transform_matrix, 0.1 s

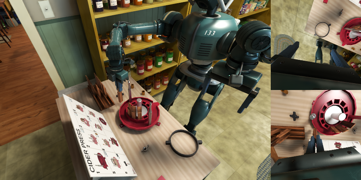R 523 -160 954, 0 0 -100, -9 100 0, 6. L 400 269 1096, 0 0 -100, 0 -100 0, 110. Base. Camera 828 327 1438, -49 -57 -66, -74 67 -4
right matrix: -0.996 -0.092 0.002 0.523 -0.092 0.996 -0.003 -0.160 -0.001 -0.003 -1.000 0.954; gripper: 0.006
left matrix: 1.000 0.002 0.000 0.400 0.002 -1.000 0.000 0.269 0.000 0.000 -1.000 1.096; gripper: 0.110
base: 0.000 0.000 0.000

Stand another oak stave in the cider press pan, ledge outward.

right matrix: -0.877 -0.480 0.002 0.521 -0.480 0.877 0.003 -0.128 -0.003 0.001 -1.000 0.952; gripper: 0.000
left matrix: 1.000 0.002 0.000 0.400 0.002 -1.000 -0.001 0.269 0.000 0.001 -1.000 1.096
